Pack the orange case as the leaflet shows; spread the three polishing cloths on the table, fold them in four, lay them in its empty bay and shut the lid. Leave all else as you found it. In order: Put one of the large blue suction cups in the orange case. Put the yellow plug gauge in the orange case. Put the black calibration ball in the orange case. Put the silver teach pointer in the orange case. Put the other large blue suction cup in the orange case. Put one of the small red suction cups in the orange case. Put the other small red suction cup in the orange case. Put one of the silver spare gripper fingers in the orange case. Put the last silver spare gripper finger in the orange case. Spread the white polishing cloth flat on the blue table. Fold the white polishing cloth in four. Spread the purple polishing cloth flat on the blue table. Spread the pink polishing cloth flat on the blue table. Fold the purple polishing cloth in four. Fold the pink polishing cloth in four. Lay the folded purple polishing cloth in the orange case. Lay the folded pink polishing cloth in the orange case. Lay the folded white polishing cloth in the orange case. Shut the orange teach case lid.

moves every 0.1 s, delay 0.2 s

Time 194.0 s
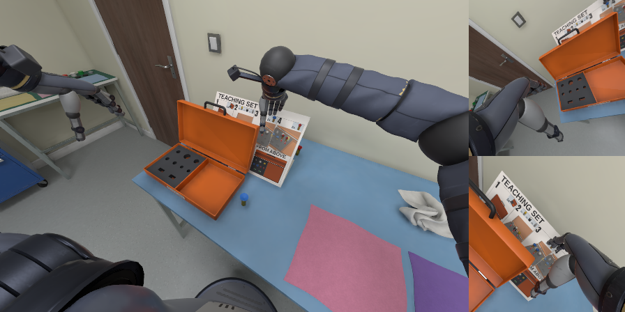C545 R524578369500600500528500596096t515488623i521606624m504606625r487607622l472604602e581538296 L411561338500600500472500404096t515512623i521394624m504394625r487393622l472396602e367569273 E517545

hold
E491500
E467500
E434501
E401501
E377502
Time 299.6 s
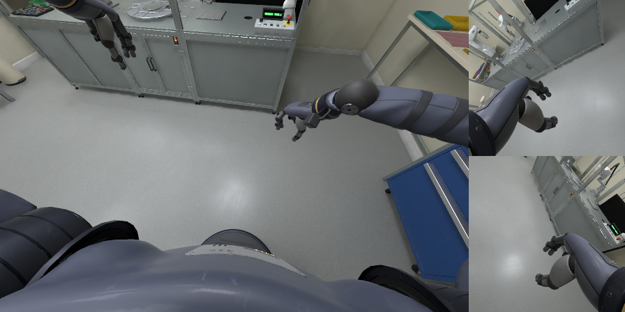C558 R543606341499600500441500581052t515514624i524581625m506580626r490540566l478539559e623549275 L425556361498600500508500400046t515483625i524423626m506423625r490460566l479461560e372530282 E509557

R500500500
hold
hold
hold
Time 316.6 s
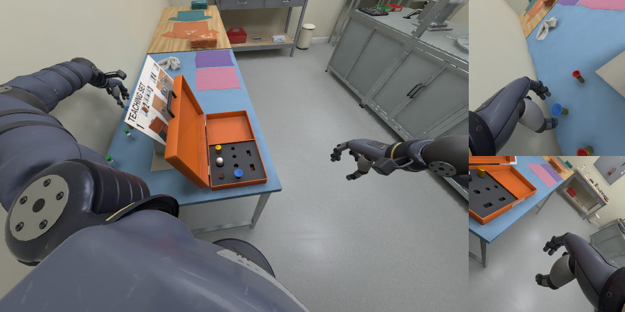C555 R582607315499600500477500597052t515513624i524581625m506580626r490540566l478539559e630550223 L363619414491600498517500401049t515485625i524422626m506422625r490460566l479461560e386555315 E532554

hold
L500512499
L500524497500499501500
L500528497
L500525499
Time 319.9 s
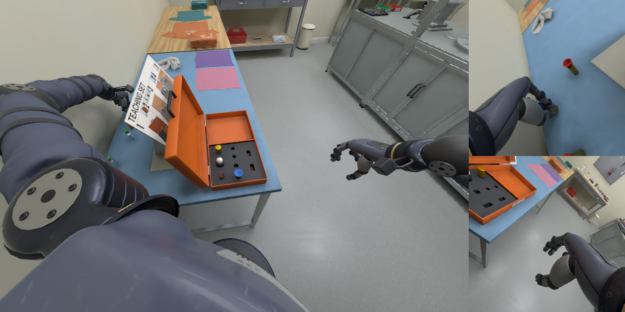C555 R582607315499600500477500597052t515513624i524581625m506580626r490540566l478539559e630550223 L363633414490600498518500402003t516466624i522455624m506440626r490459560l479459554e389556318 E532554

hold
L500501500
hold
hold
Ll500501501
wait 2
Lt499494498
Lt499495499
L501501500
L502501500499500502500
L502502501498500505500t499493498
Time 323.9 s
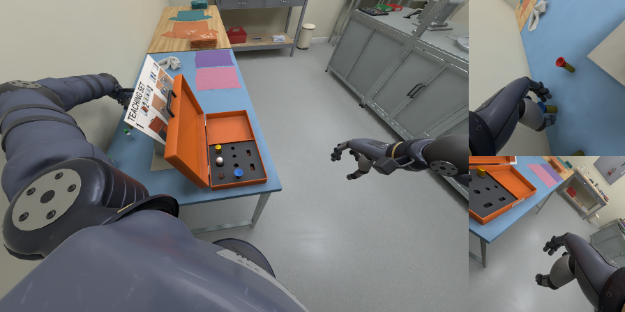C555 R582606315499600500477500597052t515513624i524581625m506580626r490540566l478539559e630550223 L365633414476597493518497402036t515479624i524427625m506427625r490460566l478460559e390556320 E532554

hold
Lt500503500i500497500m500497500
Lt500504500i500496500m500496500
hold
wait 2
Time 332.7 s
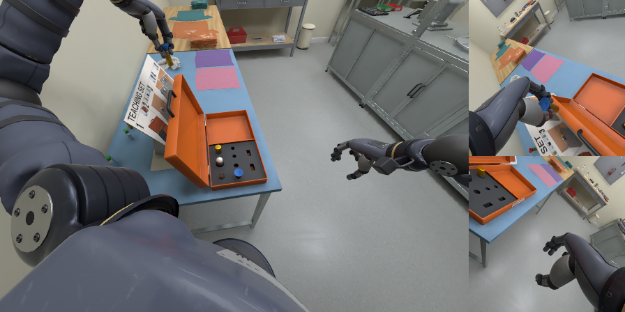C555 R582606315499600500477500597052t515513624i524581625m506580626r490540566l478539559e630550223 L448554382508600495476498403011t514466624i524441625m506440624r490457556l478459551e387549316 E532554

L545499475499507497500t502488497i498507498m500504499
L545500475499508497500t502488496m500505498
L546500475500508497500t502488496i499508497
L546500475499507498500t502490497m499504498
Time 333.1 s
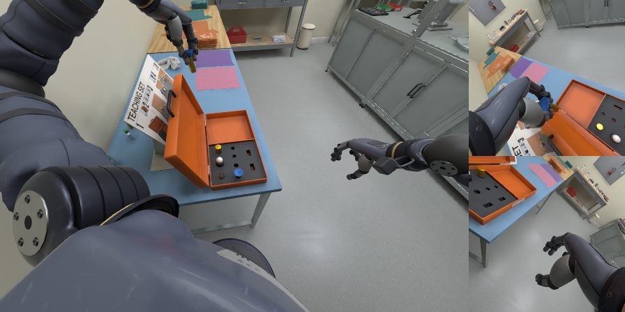C555 R582606315499600500477500597052t515513624i524581625m506580626r490540566l478539559e630550223 L468554372511599493466498406010t514466624i523441625m507440625r490457556l478459551e390545319 E532554

L545499475499507498500t502492498i499507498m500503499e517483513
L545499475499508497500t502493498i499506498m500503499
L545499475500507497500t502492498
L546501475499507497500t502490497i498507497m500504498
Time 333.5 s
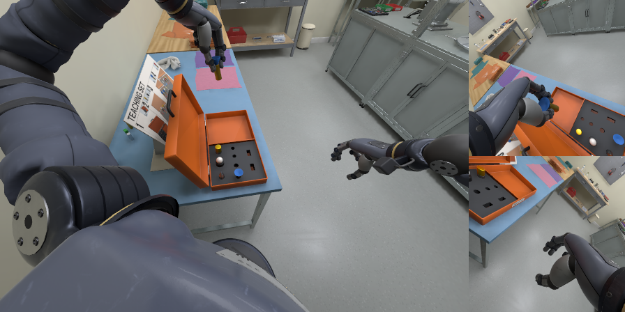C555 R582606315499600500477500597052t515513624i524581625m506580626r490540566l478539559e630550223 L487554361514599491456498410010t514466624i524441625m506440624r490457556l478459551e397539325 E532554

L544502476499506497500t502489497
L536509477499500499500e524485512
L526518478500493501500t502490497i499507498e521486509
L512523484500488502500t502492498i499506498m500503499e515490506
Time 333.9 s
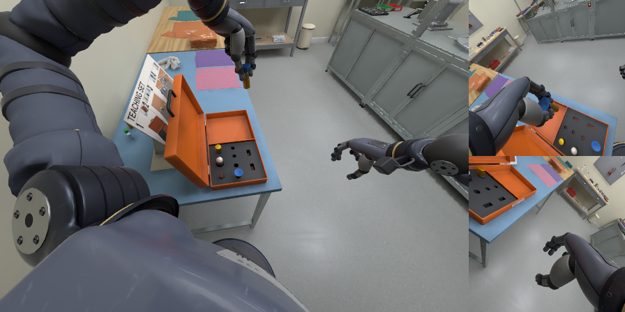C555 R582606315500600500477500597052t515513624i524581625m506580626r490540566l478539559e630550223 L506554351516598489448499415010t514466624i523441625m507440624r490457556l478459551e407533331 E532554

L500526490500485502500e510496504
L494526493500483503500t502491497i498507498
L494526493500483503500t501492498i499506498
L495526493500483504500t502491498i499507498
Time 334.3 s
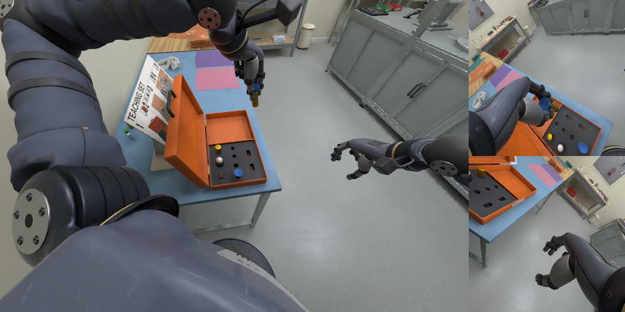C555 R582606315499600500477500597052t515513624i524581625m506580626r490540566l478539559e630550223 L510565345515599492465497406011t515466624i524441625m507440624r490457556l478459551e414529335 E532554

L495526493500483504500t501492498
L494526494500483503500i499506498
L494526494500483503500t502493498m499502499
L494526493499483504500t502494498i499505498
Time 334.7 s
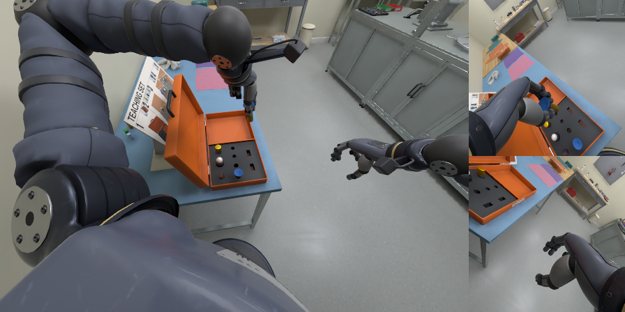C555 R582606315499600500477500597052t515513624i524581625m506580626r490540566l478539559e630550223 L508576342512599495490496401011t515466624i524441625m507440625r490457556l478459551e419528337 E532554

L495526493499483504500e524499508
L495526493500483504500t501495499i499505499r500500501l500500501e525498507
L495526493500483504500t501492498m500503499
L494526493500483504500t502491497i498507498
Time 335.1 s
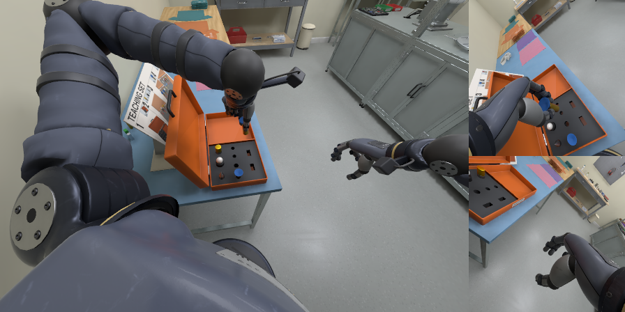C555 R582606315499600500477500597052t515513624i524581625m506580626r490540566l478539559e630550223 L505587339508600497515495401011t515466624i524441625m506440624r490457556l478459551e428528341 E532554

L494527494500483504500r500500499l500500499
L495527494500483503500t502492498i499506498e526503505
L495526493499483503500e527498502
L495526493499483503500t501491498e525503503
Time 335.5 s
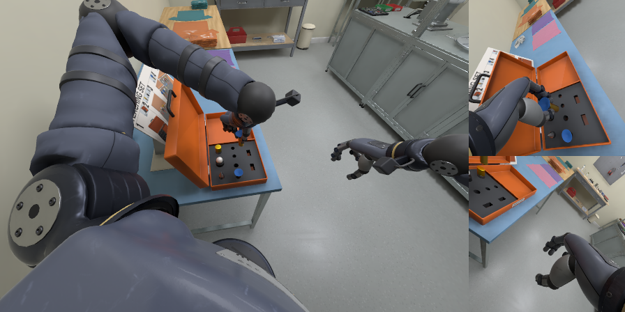C555 R582606315500600500477500597052t515513624i524581625m506580626r490540566l478539559e630550223 L503599336503600498540497408011t515466624i523441626m506440624r490457556l478459551e439530344 E532554

L495528493500484504500t501490497i498507498m500503499
L495531495500487503500
L497532497500491502500t502492498i498506498
L498527498499495501500t502493498i499505498m500502499
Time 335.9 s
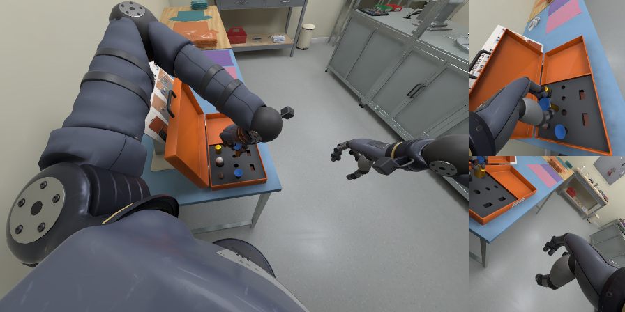C555 R582606315499600500477500597052t515513624i524581625m506580626r490540566l478539559e630550223 L501611334498600498560499420010t514466624i524441626m506440625r490457556l478459551e450532346 E532554

L500520499t502494498
L500510499500500500500t501494498m500501499
L500503500r500500501l501500501
Lt501490497i499507498m500503499
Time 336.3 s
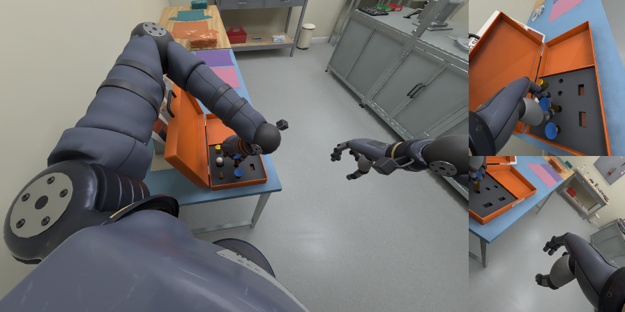C555 R582606315499600500477500597052t515513624i524581625m506580626r490540566l478539559e630550223 L500622333497600497566500424011t515467624i523441626m506440624r490457556l478459551e454540348 E532554

Lt502488496i499508497m500504498
Lt502487496m500505498r500500499
Ll500500499
Li498508497
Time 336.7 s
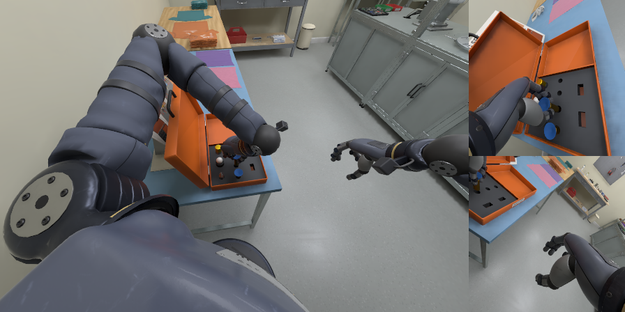C555 R582606315499600500477500597052t515513624i524581625m506580626r490540566l478539559e630550223 L500622333497600497565500424010t514466624i524442625m506440624r490457557l478459552e455540348 E532554

hold
Lt502492498i499506498m500502499
L500501500502500501500i499506498
L500503499504500502500
L500505499504500502500
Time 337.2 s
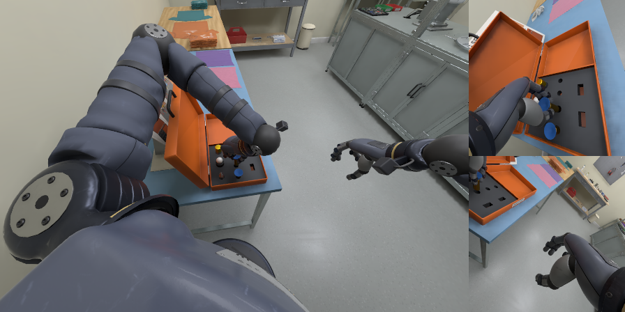C555 R582606315499600500477500597052t515513624i524581625m506580626r490540566l478539559e630550223 L500622333497600497565500424010t514466624i524441625m506440624r490457556l478459551e455540348 E532554

L500505500
L499504500
L499504500
hold
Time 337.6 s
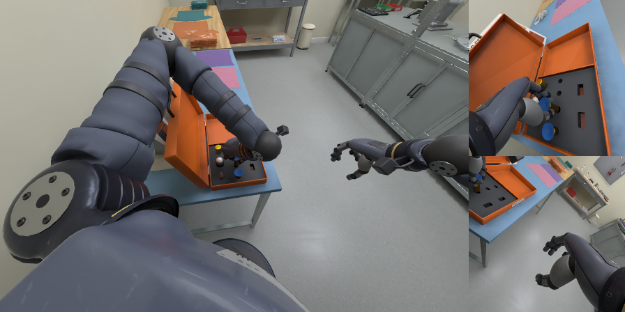C555 R582606315499600500477500597052t515513624i524581625m506580626r490540566l478539559e630550223 L500624333495600502565505424011t515466624i524442625m506440624r490457556l478459551e458542348 E532554

hold
hold
hold
hold
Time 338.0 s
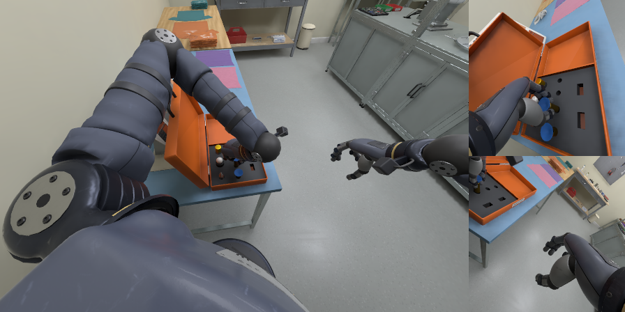C555 R582606315499600500477500597052t515513624i524581625m506580626r490540566l478539559e630550223 L500625333495600502565505424011t515466624i524442625m506440624r490457556l478459551e458542348 E532554

L500500499
L500501499
L500503499e504498499
L500504500e504499499
L500504500
L500505500
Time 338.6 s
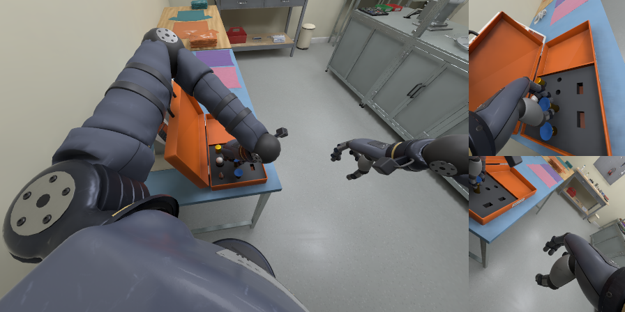C555 R582606315499600500477500597052t515513624i524581625m506580626r490540566l478539559e630550223 L500626333495600502565505424011t515466624i524442625m506440624r490457556l478459551e459542348 E532554

L500505500
L500505500
L500505500
L500505500
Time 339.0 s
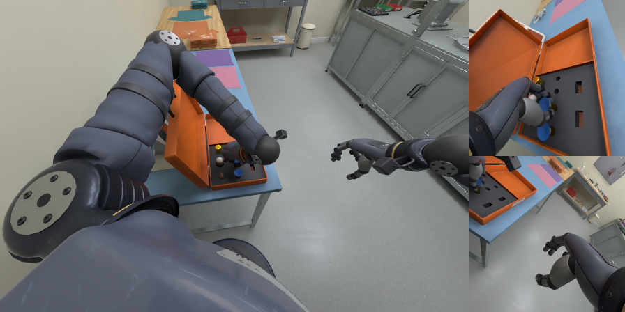C555 R582606315499600500477500597052t515513624i524581625m506580626r490540566l478539559e630550223 L500628333495600502565505424011t515466624i524442625m506440624r490457556l478459551e460543348 E532554

L500504500
L500504500
L500503499
hold
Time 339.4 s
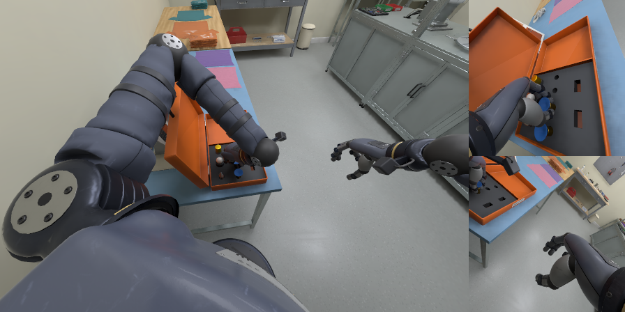C555 R582606315499600500477500597052t515513624i524581625m506580626r490540566l478539559e630550223 L500630333495600502565505424011t515466624i524442625m506440624r490457556l478459551e460545348 E532554

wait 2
Lt501491498i498507498m500503500
hold
Lt501490497m500503499
Lt501491498i499507498
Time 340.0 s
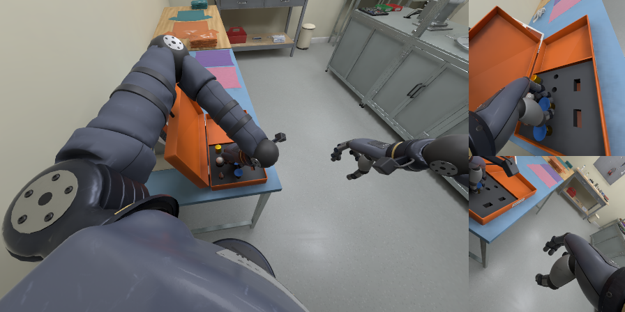C555 R582606315499600500477500597052t515513624i524581625m506580626r490540566l478539559e630550223 L500630333495600502565505424011t515466624i524441625m506440624r490457556l478459551e461545348 E532554

Lt501494498i499505498m500502499
Lt500498500i500502500m500501500
Lt500501500i500499500m500499500
Lt500502500i500498500m500498500
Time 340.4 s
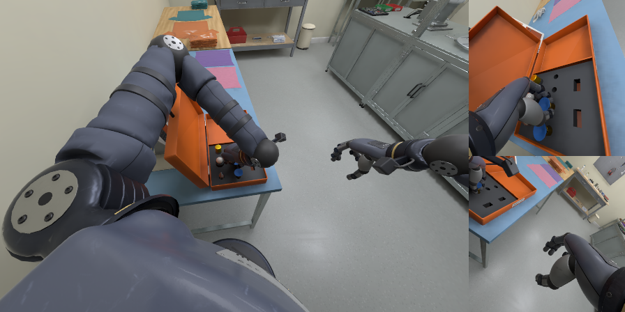C555 R582606315499600500477500597052t515513624i524581625m506580626r490540566l478539559e630550223 L500630333495600502565505424011t515466624i524441626m506440625r490457556l478459551e461545348 E532554

Lt500503500i499497500m500496500
Lt500504500i499496500m500496500
Lt500511500i500488499m500489500r500500503l500500503
Lt501510500r500501504l500501503
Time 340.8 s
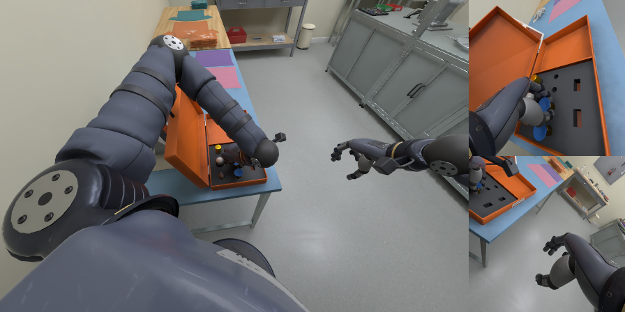C555 R582606315499600500477500597052t515513624i524581625m506580626r490540566l478539559e630550223 L500630333495600502565505424015t514468624i523438626m506438625r490457556l478459551e461545348 E532554

Li501492500r500502507l501502506
Lr500501504l500501503
Lr500500504l500500502
Lr500500502l500500502
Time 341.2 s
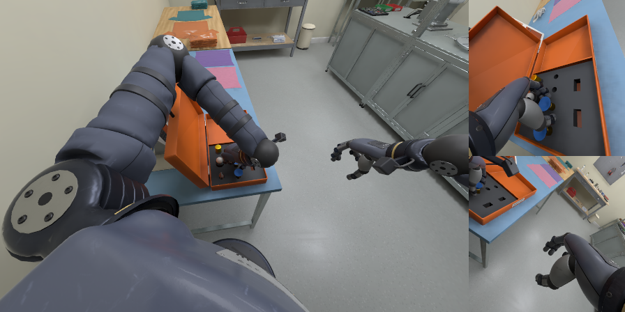C555 R582606315499600500477500597052t515513624i524581625m506580626r490540566l478539559e630550223 L500630333495600502565505424037t515479624i523427625m506427625r490459560l478460554e461545348 E532554

Lr500500502
Lr500500502
Lr500500502l501500502
Lr500501501
Lr500501501
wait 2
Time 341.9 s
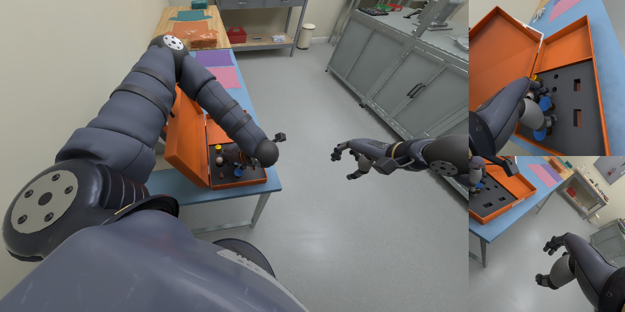C555 R582606315499600500477500597052t515513624i524581625m506580626r490540566l478539559e630550223 L500630333495600502565505424038t515480624i524426626m506427625r490460566l479460559e461545348 E532554

L500494500
L500486500
L500476500
L499468502
L499461509499499500500
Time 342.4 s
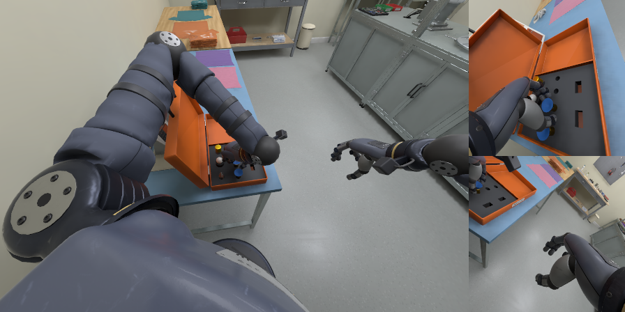C555 R582606315499600500477500597052t515513624i524581625m506580626r490540566l478539559e630550223 L500627333495600502565505424038t515480624i524426626m506427625r490460566l479460559e460544348 E532554

L499457518499499501500e480470494
L499460528498498501500e480463490
L499465536498498501500e480469490
L498468540498497501500
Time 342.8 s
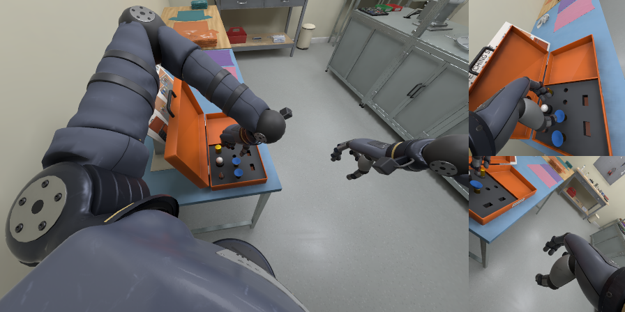C555 R582606315499600500477500597052t515513624i524581625m506580626r490540566l478539559e630550223 L500610338495600501566504425038t515480624i524426626m506427625r490460566l479460559e453534346 E532554

L498469541498497502500t500501500m500499500
L498470541498497502500
L498470541498498501500
L498470541499498501500
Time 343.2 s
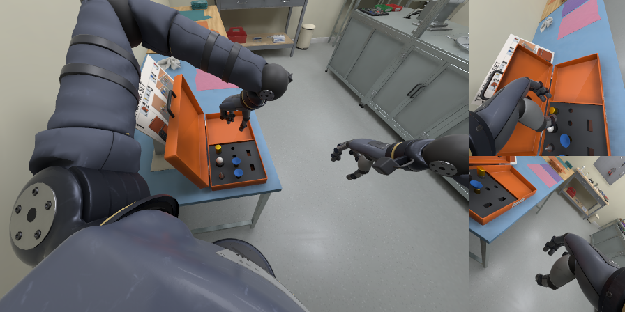C555 R582606315499600500477500597052t515513624i524581625m506580626r490540566l478539559e630550223 L499596355493600497569503428039t515480624i524426626m506426625r490460566l479460559e445525343 E532554

L498470540499497501500i500499500e501491496
L499470540499497501500e505491496
L499470541499497501500e508492497
L499469541498498501500
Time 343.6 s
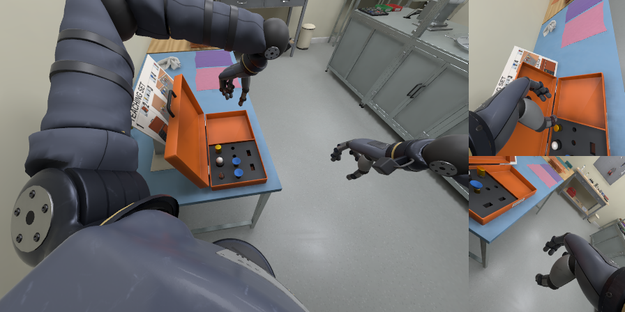C555 R582606315499600500477500597052t515513624i524581625m506580626r490540566l478539559e630550223 L498583372492599493572501431040t515481624i524426626m506426625r490460566l479460559e443521341 E532554

L498469541498498501500m500499500
L498470541499497501500
L497471540499497501500
L494471539499498501500
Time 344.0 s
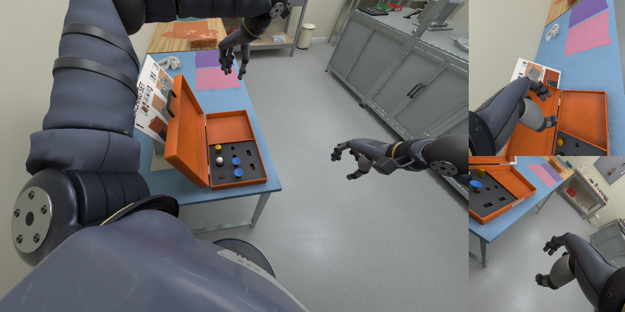C555 R582606315500600500477500597052t515513624i524581625m506580626r490540566l478539559e630550223 L497570390491599489574500433040t515481624i524425626m506425625r490460566l479460559e448519341 E532554

L487473536t500501500
L472481523500502501500e493495497
L458490510501505500500e464493497
L449496500501506499500e446495495
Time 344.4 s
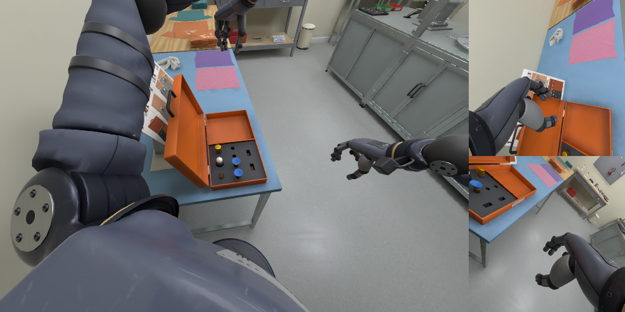C555 R582606315499600500477500597052t515513624i524581625m506580626r490540566l478539559e630550223 L492558405490599487576499435041t515481624i524425626m506425625r490460566l479460559e457518340 E532554

L447499495501507499500
L449500493501507499500
L451500494501507499500
L451500494501507499500
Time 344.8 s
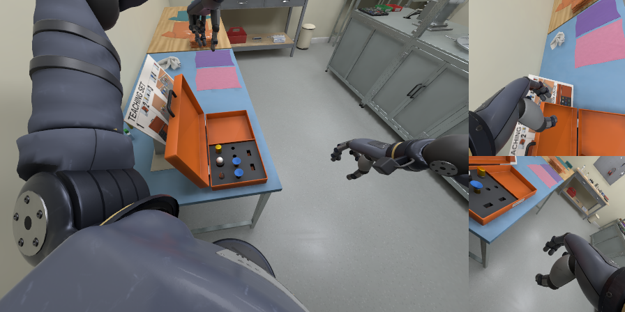C555 R582606315499600500477500597052t515513624i524581625m506580626r490540566l478539559e630550223 L472556405489599489569499428041t515481624i524425626m506425625r490460566l479460559e438516338 E532554

L449500493501506499500e451512482
L448500493501506499500e454514481
L449499494501507499500e457519481
L450500494501507499500e461522481
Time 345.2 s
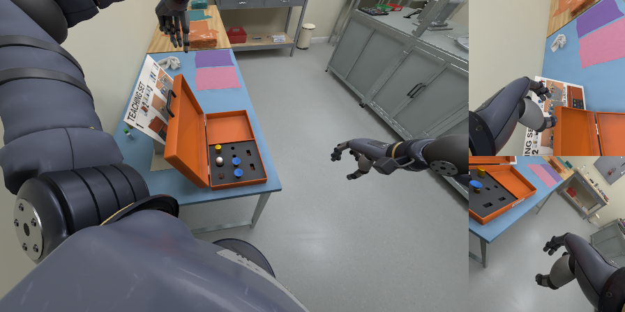C555 R582606315499600500477500597052t515513624i524581625m506580626r490540566l478539559e630550223 L450556402490599492562499422041t515481624i524425626m506425625r490460566l479460559e415521332 E532554

L450501494501507500500e464530482
L450500494501507500500e468534483
L449500494500506499500
L450500493500506499500
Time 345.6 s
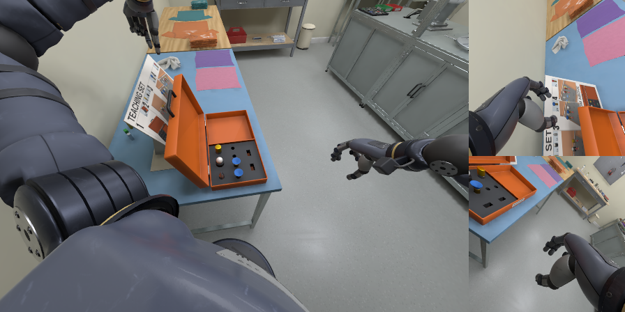C555 R582606315499600500477500597052t515513624i524581625m506580626r490540566l478539559e630550223 L429556400491599494553500415041t515481624i524425626m506425625r490460566l479460559e398531324 E532554

L450500493501507499500
L450499493501507499500
L449500494501507500500
L449500494501507500500
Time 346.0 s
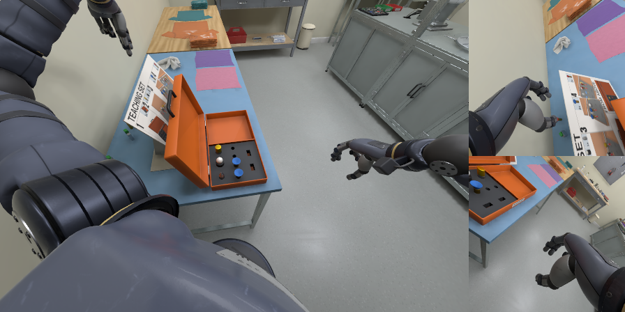C555 R582606315499600500477500597052t515513624i524581625m506580626r490540566l478539559e630550223 L407557397492600496545500411041t515481624i524425626m506425625r490460566l479460559e387545316 E532554

L449500494501506499500
L450500494501506499500
L450501494501507500500
L453507493501507500500e494510490
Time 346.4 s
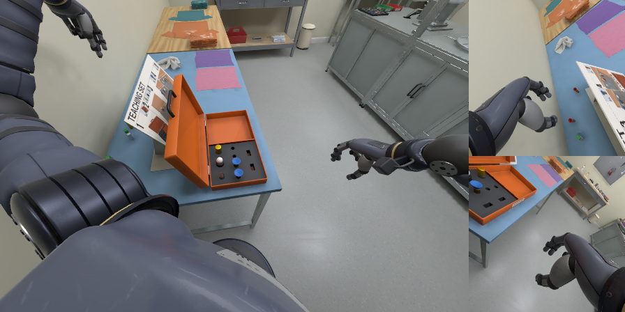C555 R582606315499600500477500597052t515513624i524581625m506580626r490540566l478539559e630550223 L385556394494600498536500407041t515481624i524425626m506425625r490460566l479460559e383555310 E532554

L458515494501506500500
L474525495
L491530498500502500500
L501527499
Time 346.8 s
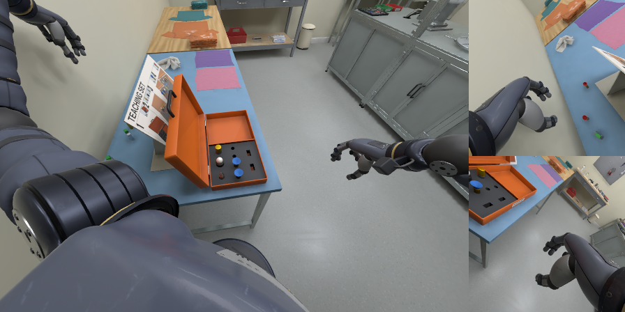C555 R582606315499600500477500597052t515513624i524581625m506580626r490540566l478539559e630550223 L367561392495600500527501404041t515481624i524425626m506425625r490460566l479460559e381560306 E532554

L503519500
L502511499
hold
hold
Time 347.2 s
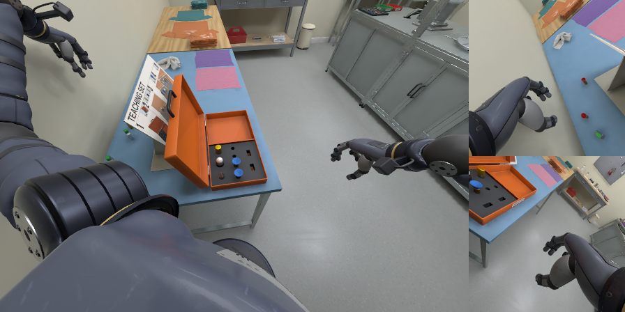C555 R582606315499600500477500597052t515513624i524581625m506580626r490540566l478539559e630550223 L366571391494600500526501403041t515481624i524425626m506425625r490460566l479460559e379566302 E532554

hold
hold
Le503505504
Le505508508
hold
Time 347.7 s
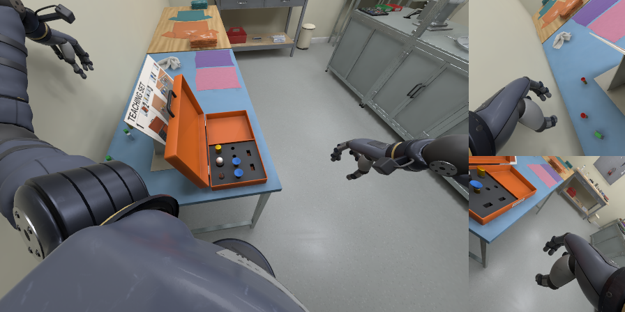C555 R582606315499600500477500597052t515513624i524581625m506580626r490540566l478539559e630550223 L366572391494600500526501403041t515481624i524425626m506425625r490460566l479460559e379567301 E532554

Le505508506
hold
hold
L500500500
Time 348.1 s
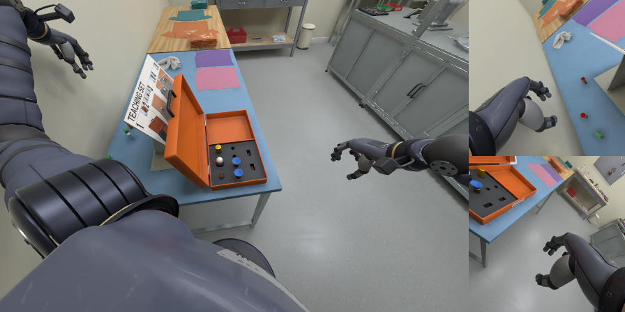C555 R582606315499600500477500597052t515513624i524581625m506580626r490540566l478539559e630550223 L366571391495600500526501403041t515481624i524425626m506425625r490460566l479460559e381570304 E532554

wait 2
L501505500
L501512500
L502521499e497509490
L502528499e495509485
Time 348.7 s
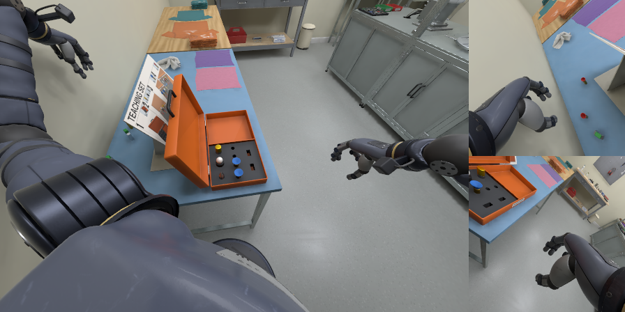C555 R582606315499600500477500597052t515513624i524581625m506580626r490540566l478539559e630550223 L366572391494600500526501403041t515481624i524425626m506425625r490460566l479460559e381571304 E532554

L503535499e493508481
L503540499
L504543499
L504543500
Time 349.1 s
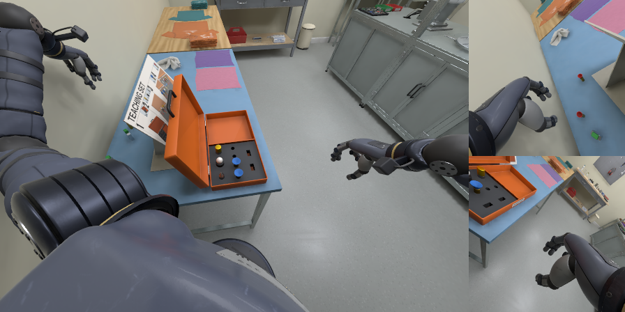C555 R582606315499600500477500597052t515513624i524581625m506580626r490540566l478539559e630550223 L367584391494600500526501403041t515481624i524425626m506425625r490460566l479460559e380575299 E532554

L504544499501499500500
L504542499e502517488
L503538499e503516491
L503532500e503512494
